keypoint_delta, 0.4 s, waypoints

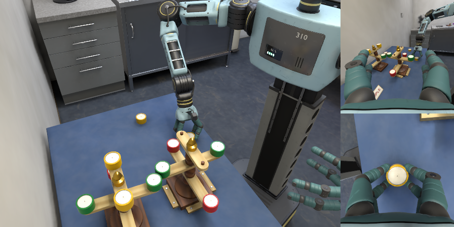R 71 779 774, 13 93 -35, -93 0 -36, 26, tips 19 -21 129, 19 21 130, -19 21 130, -19 -21 130. L 289 476 362, -78 7 63, 63 13 77, 112, tips 19 66 131, 19 -66 131, -19 -66 131, -19 66 131. Base. Camera 808, -1 65 76, 100 1 0

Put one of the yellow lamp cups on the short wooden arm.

R501436480486500495513500505t499527487i500458473m500458473r500542473 L501500500500500500500500500 B500500500
